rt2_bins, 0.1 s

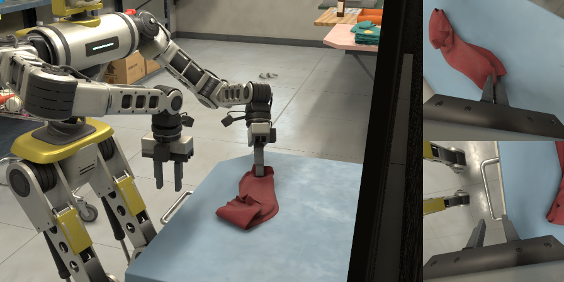R 366 -82 845, 0 0 -100, 97 25 0, 36. L 491 142 817, 27 -42 -87, -47 73 -50, 4. Camera 1049 -976 1412, -49 78 -38, 85 53 0

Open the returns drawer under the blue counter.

0 126 128 121 128 128 128 172 128 128 128 128 128 128 248
